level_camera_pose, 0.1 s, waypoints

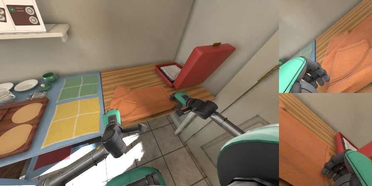R 239 464 369, -3 95 31, -27 -31 91, 36, tips 15 21 125, 21 72 125, 4 72 125, -12 72 122, -28 74 110. L -100 463 243, -9 95 29, 32 31 -90, 36, tips 15 -21 124, 21 -72 125, 4 -72 125, -13 -73 122, -28 -75 109. Base. Head -17 38. Camera 1280, 3 72 70, 100 -4 0
R560616342497595531473469591036t500500500i500500500m500500500r500500500l500500500 L475616311491595529532531410036t500500500i500500500m500500500r500500500l500500500 B500500500 E500500

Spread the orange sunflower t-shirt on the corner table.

R560612342498595531473470591036i500499500 L475612311491595529532530410035 E501500
